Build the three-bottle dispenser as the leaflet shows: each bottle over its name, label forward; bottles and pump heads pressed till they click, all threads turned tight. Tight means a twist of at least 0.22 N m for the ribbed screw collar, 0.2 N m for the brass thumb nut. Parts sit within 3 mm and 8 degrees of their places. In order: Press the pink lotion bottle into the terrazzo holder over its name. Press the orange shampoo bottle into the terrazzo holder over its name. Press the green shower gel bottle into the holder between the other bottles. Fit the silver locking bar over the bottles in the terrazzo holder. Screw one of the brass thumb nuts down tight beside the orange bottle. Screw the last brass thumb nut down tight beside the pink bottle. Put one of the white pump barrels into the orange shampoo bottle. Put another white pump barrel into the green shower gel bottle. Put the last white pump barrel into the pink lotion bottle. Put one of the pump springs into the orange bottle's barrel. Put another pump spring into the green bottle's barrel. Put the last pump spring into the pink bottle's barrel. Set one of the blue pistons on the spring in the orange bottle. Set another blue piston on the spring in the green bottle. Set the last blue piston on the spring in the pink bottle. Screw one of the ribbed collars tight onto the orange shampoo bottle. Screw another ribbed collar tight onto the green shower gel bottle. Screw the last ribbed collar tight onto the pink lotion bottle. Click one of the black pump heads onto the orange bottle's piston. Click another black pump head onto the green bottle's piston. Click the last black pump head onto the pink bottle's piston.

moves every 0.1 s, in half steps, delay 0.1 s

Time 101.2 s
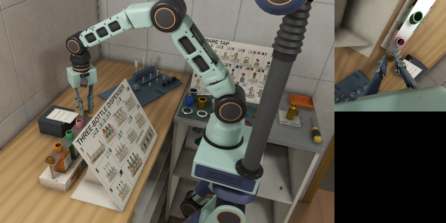C535 R433680502501600500416501446023e508572477

R501502497
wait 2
R502502499
R503502501
hold
R501502502
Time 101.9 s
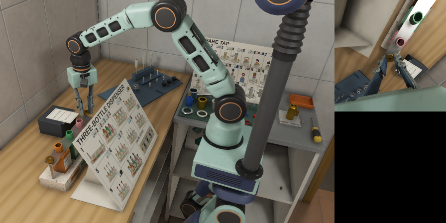C535 R433680501500600500416500446023e508571477

R499502503
R498504501
R498506501
hold
hold
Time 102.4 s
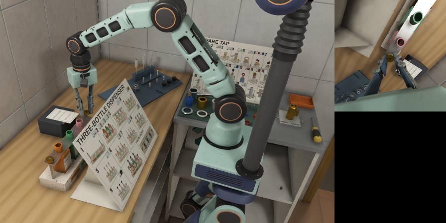C535 R433680501500600500416500446023e508572477

R499504503
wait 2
R496502502
hold
R497502499
hold
R501502497
